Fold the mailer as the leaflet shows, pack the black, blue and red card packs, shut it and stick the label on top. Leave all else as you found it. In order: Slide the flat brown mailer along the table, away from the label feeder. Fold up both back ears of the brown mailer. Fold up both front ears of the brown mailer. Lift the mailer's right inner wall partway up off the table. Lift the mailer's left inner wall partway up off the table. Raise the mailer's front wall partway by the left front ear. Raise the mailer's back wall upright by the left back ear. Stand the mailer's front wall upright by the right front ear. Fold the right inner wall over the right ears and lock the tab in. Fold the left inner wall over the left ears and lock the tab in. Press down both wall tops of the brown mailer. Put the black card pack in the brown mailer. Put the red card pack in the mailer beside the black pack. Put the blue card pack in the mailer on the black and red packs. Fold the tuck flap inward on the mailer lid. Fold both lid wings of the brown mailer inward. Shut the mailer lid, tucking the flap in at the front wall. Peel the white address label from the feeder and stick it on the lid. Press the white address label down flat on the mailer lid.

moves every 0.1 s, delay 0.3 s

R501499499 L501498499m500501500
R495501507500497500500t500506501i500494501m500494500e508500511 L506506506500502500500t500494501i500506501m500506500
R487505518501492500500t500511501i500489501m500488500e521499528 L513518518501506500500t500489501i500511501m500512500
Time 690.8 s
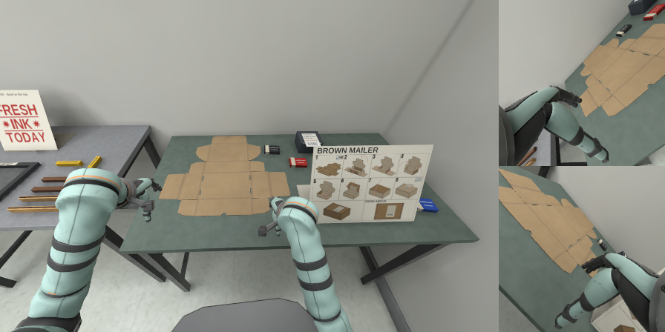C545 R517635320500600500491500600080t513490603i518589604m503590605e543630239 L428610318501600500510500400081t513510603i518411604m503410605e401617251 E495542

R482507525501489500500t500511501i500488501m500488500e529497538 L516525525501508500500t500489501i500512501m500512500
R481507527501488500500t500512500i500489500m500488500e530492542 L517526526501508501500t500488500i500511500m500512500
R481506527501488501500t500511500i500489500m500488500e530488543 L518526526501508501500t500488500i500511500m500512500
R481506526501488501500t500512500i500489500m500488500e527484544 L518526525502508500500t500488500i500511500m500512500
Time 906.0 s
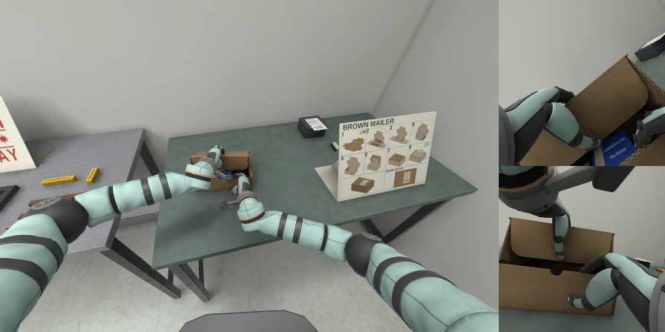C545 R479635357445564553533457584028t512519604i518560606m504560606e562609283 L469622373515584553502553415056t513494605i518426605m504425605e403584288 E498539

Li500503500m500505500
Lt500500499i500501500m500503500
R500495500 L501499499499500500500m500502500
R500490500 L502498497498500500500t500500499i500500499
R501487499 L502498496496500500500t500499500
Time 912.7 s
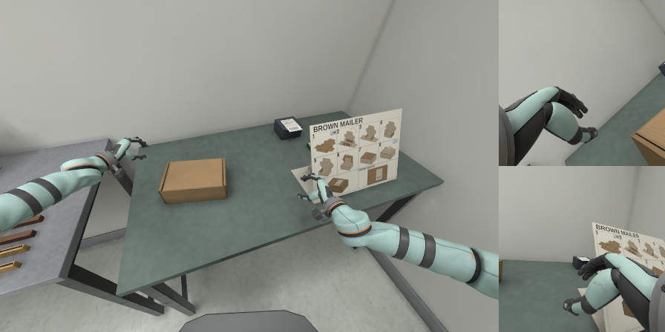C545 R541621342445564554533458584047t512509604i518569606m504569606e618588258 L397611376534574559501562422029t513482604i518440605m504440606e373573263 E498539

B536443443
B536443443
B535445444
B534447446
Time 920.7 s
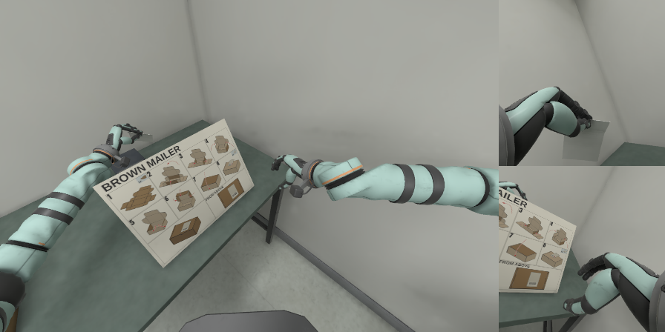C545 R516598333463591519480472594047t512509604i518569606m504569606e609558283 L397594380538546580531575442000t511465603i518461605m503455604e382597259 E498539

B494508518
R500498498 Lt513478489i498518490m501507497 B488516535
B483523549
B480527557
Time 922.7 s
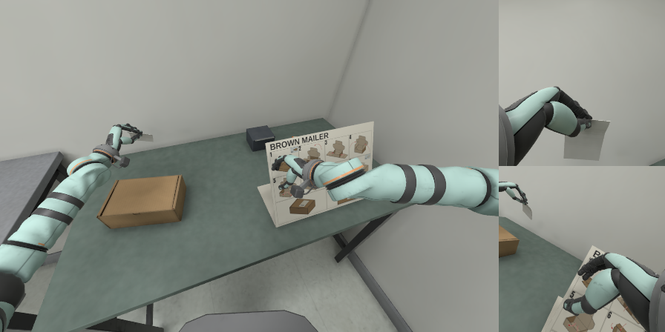C545 R517598333464591519480472594047t512509604i518569606m504569606e612558283 L398594380538546580531575442000t511465603i517461605m503455605e385597260 E498539

B499521537
B499528551
Lt514475486i498520489m501507496 B498533559
Lt514477488i498518490 B498534560
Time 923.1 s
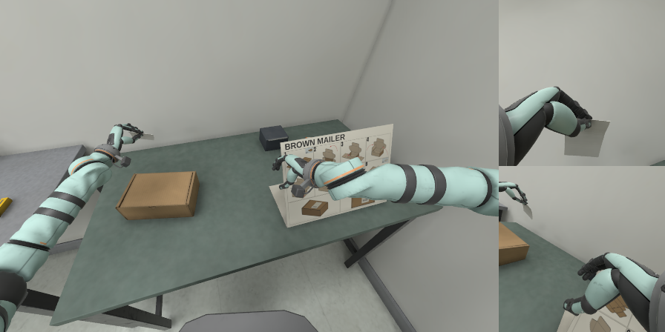C545 R517599333462591519480472594047t512509604i518569606m504569606e607558284 L398594381538547580530576442000t511465603i517461605m503455605e380597258 E498539

B498530554
B499523543
R507499498 B499514527
hold
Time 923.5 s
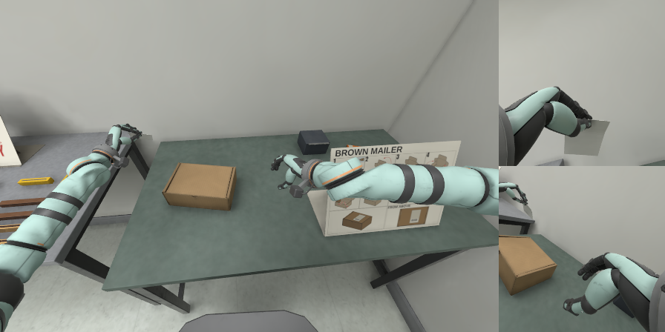C545 R517598333463591519480472594047t512509604i518569606m504569606e611558282 L398595380538546580531575442000t511465603i517461605m504455605e383597258 E498539

hold
hold
hold
hold
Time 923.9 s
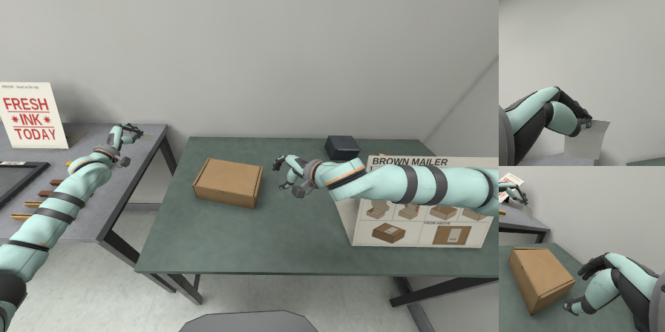C545 R517598333463591519480472594047t512509604i518569606m504569606e612558282 L399594380538546580531575442000t512465603i518461605m504455605e384597260 E498539

L498499498
hold
hold
hold
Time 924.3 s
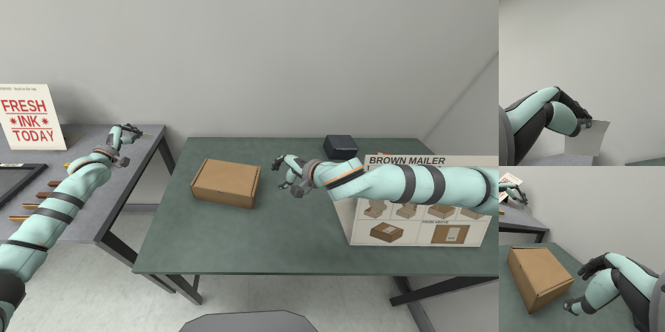C545 R516598333463591519480472594047t512509604i518569606m504569606e609558283 L397594380538546580531575442000t512465603i518461605m504455605e382597259 E498539

hold
R496505509498495495500 L521495496498503497500
R491512518496491491500 L542493493496506495500
R490513521495490490500 L549492492496507494500t514476487i497520489
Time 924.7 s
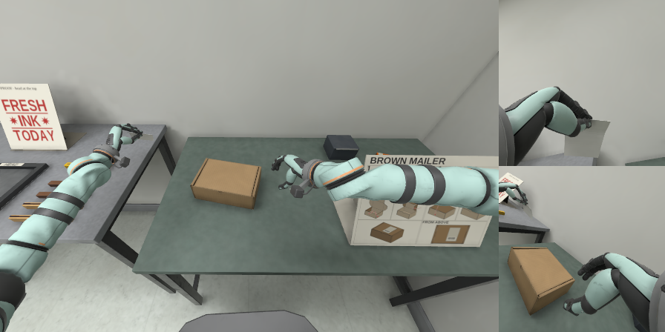C545 R516598333463591519480472594047t512509604i518569606m504569606e609558283 L397594380538546580531575442000t512465603i518461605m504455605e382597259 E498539

R491513521495489490500 L549492492496508494500t514473484i497522487m500509495
R491513520496489490500 L549492492495508494500t514470481i497524485m500510495
R491512520496490489500 L549492491495507494500t514468479i496525484m500510494
R490512520496490489500 L549496490496507494500
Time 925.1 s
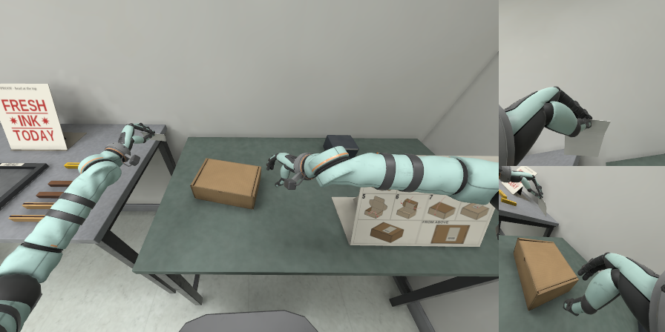C545 R514603339471595511467480592047t512509604i518569606m504569606e604557288 L412592378546547575531571436000t512465603i518460605m504455605e387602260 E498539

R490512519496489490500 L549500490496508494500
R490513519495489490500 L548505490495508494500
R490513519496490489500 L547510489495508494500t515471482i497523485m500509495
R490513519496490489500 L545514489496508494500t515474485i497521488m500508496
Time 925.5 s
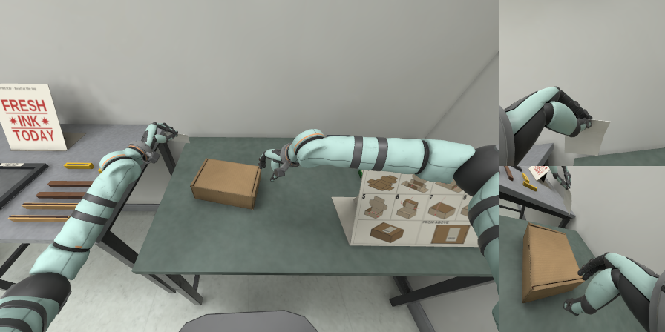C545 R510610348487599500450493586047t512509604i518569606m504569606e593554296 L434590374558548566530563428000t512465603i518461604m504455604e396608262 E498539

R490512517496490490500 L545516488496508493500t513477488i497519489m500506497
R494506509499494494500 L544516488495507494500
L543515488495507494500t513477488
L539513489496506495500
